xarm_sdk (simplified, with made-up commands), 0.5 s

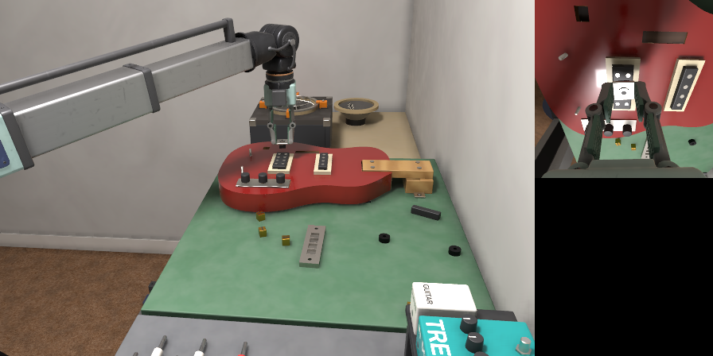R 740 -556 114, -1 0 -100, 7 -100 0, 27. Base. Camera -322 -708 526, 88 16 -44, 16 -99 -5
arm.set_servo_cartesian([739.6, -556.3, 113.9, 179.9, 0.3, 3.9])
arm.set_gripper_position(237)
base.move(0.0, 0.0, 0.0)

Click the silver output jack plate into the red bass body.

arm.set_servo_cartesian([819.9, -501.5, 96.5, 180.0, 0.2, 0.4])
arm.set_gripper_position(3)
